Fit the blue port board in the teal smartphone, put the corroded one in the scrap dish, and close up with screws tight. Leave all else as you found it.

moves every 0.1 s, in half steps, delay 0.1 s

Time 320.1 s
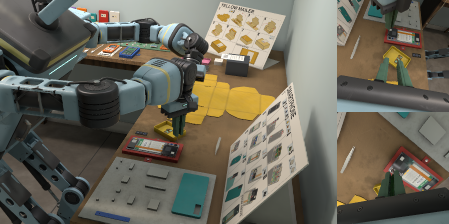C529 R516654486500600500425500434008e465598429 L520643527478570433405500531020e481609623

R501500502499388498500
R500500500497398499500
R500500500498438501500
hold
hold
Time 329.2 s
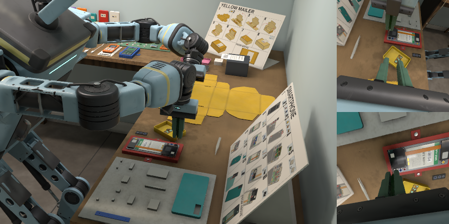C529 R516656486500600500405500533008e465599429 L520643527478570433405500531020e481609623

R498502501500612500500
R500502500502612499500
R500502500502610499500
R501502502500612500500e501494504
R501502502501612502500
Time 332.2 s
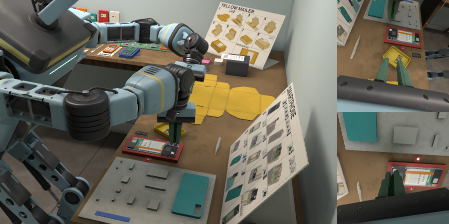C529 R513654474500600500401500485008e461599418 L520643527478570433405500531020e481609623

R500500500500390500500
R500498500500388500500
R500500500500388500500
R501500502500388500500
R501500502498396501500
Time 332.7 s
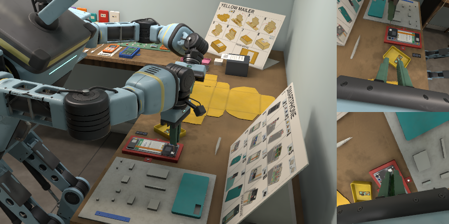C529 R513654474500600500464500407008e461599418 L520643527478570433405500531020e481609623

R501500502498436501500
R500500500500478500500
hold
hold
R500510500500500500500
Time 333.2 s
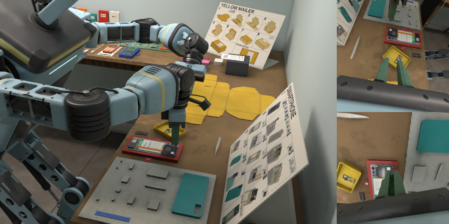C529 R513654474500600500503500400008e461599418 L520643527478570433405500531020e481609623

R501516502500508500500
R500512500500548500500
R500504500500590500500
R499502498500608500500
R499502498500612500500
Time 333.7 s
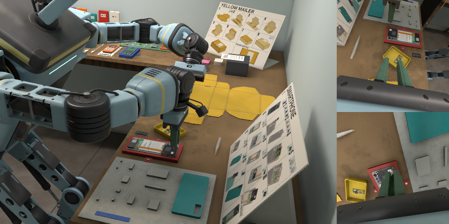C529 R513656475500600500458500409008e462600418 L520643527478570433405500531020e481609623

R499502498502614499500e499494496
R500502500502614499500
R498502501500612500500
R498502501500612500500
R498502501500612500500
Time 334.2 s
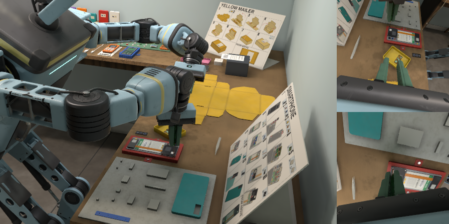C529 R513656474500600500400500492008e461599418 L520643527478570433405500531020e481609623

R500502500503614501500
R500502500502612499500
R498502501500612500500e500496500
R500502500500612500500
R501502502500614500500
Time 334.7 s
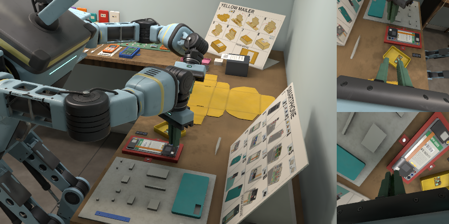C529 R513656475500600500445500584008e461599418 L520643527478570433405500531020e481609623

R501502502500614500500
R500502500502612499500
R500502500502612499500e500494500
R500502500500612500500
R501502502500614500500
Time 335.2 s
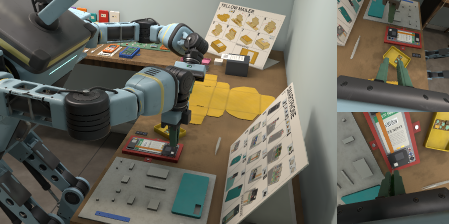C529 R513656475500600500547500588008e461599418 L520643527478570433405500531020e481609623

R502502499500614500500
R502502499503604501500
R500494500503566501500
R500486500500516500500
R500486500497456499500
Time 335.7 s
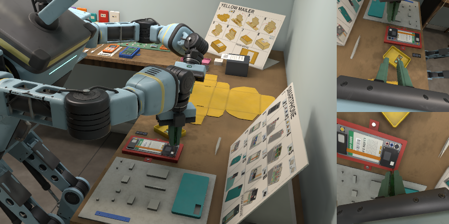C529 R513655475500600500597500526008e461599418 L520643527478570433405500531020e481609623

R498494501498410501500
R500500500500390500500
R500500500500388500500e499498498
R500500500500388500500
R500500500500388500500
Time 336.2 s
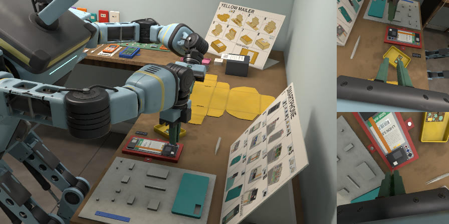C529 R513654475500600500542500591008e461598418 L520643527478570433405500531020e481609623

R499500498500388500500
R499500498500386500500
R500500500500388500500
R500500500500388500500
R501500497499388498500e499498498
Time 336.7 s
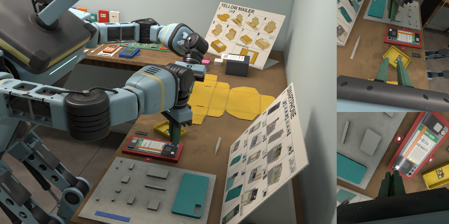C529 R513654475500600500441500581008e461599418 L520643527478570433405500531020e481609623

R501500497497388499500
R500500500498388501500
R500500500500386500500
R502500499500386500500
R502500499498388501500
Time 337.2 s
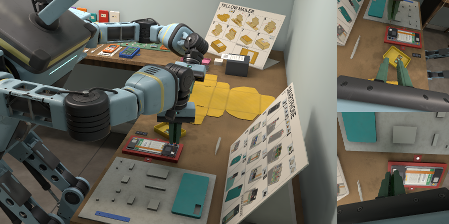C529 R513654474500600500401500487008e461599418 L520643527478570433405500531020e481609623

R501500502498388501500
R501500502500388500500
R500500500500388500500
R502500499500388500500e500494500
R503500501498394501500
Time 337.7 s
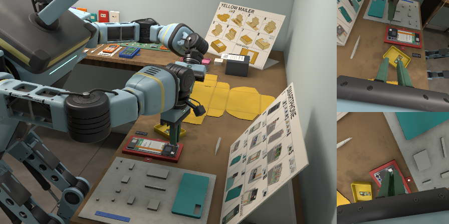C529 R513654474500600500463500407008e461600418 L520643527478570433405500531020e481609623

R501500502498434501500
R498500501500478500500
hold
R500500500500500500500
R500502500
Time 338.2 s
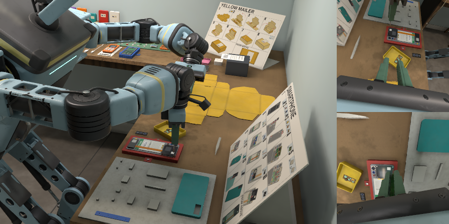C529 R513654475500600500502500400008e462599418 L520643527478570433405500531020e481609623

R500510500
R500516500500508500500
R500512500500548500500
R500504500500590500500
R499502498502608499500
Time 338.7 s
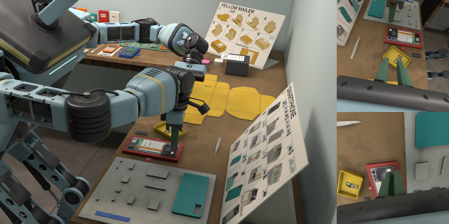C529 R513656475500600500478500403008e462600418 L520643527478570433405500531020e481609623

R499502498502612499500
R499502498500614500500
R499502498500614500500
R498502501500614500500e501494502
R498502501500612500500
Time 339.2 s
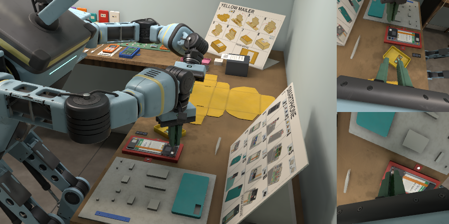C529 R513656474500600500404500472008e461601418 L520643527478570433405500531020e481609623

R498502501502612499500
R500502500502612499500
R500502500503614501500
R500502500501614502500
R500502500500612500500
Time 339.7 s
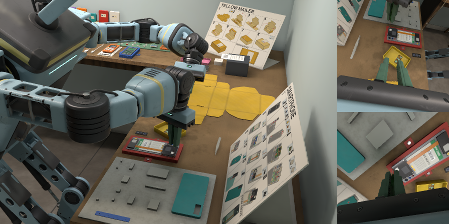C529 R513656474500600500430500571008e461600418 L520643527478570433405500531020e481609623

R498502501500612500500e500494500
R500502500500612500500
R500502500500612500500
R500502500500612500500
R500502500502614499500
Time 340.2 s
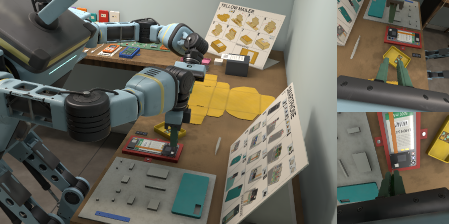C529 R513656475500600500528500596008e461600418 L520643527478570433405500531020e481609623

R500502500502614499500
R502502499500612500500e501494502
R502500499501604502500
R500494500501566502500
R500486500500516500500
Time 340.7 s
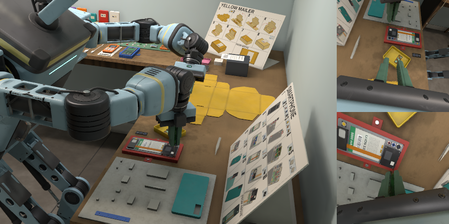C529 R513656475500600500596500529008e461599418 L520643527478570433405500531020e481609623

R501488502500456500500
R499494503500410500500
R498498501500390500500
R499500498499388498500
R499500498499388498500
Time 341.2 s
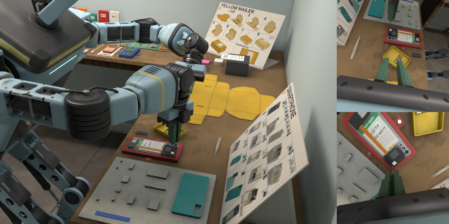C529 R513654475500600500561500579008e461599418 L520643527478570433405500531020e481609623

R499500498498386501500
R499500498498386501500
R500502500500388500500
R502500499500388500500
R502500499500388500500e500494500
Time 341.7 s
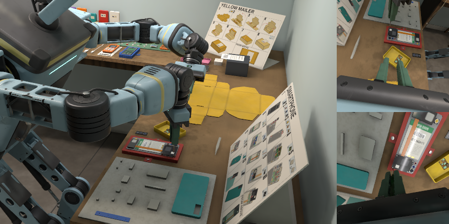C529 R512654475500600500460500592008e461600418 L520643527478570433405500531020e481609623

R500500500500386500500
R499500498500386500500
R501500497500388500500
R502500499499388498500
R500500500499386498500
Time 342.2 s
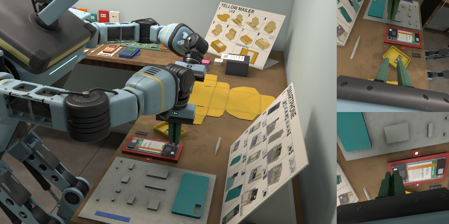C529 R513654474500600500400500509008e461600418 L520643527478570433405500531020e481609623

R500500500498388501500
R502500499498388501500
R503500501500386500500
R501500502500388500500
R501500502498388501500
